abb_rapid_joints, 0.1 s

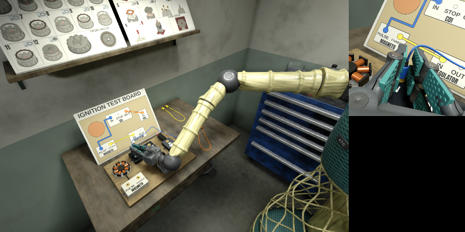R joints 88 13 56 72 11 76 123, 1045 -85 89, 91 -38 -14, -39 -92 -1, 12. Torso joints 735. Camera 734 532 803, 12 -79 -61, -99 -12 -3
MoveAbsJ [87.8,13.2,55.6,71.8,10.8,76.2,123.2], vmax, fine, tool0;
g_MoveTo 11.7;
Set_torso [734.8];

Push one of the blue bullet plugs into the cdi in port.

MoveAbsJ [87.4,13.2,55.7,71.6,11.7,75.3,122.8], vmax, fine, tool0;
g_MoveTo 0.4;
Set_torso [733.8];
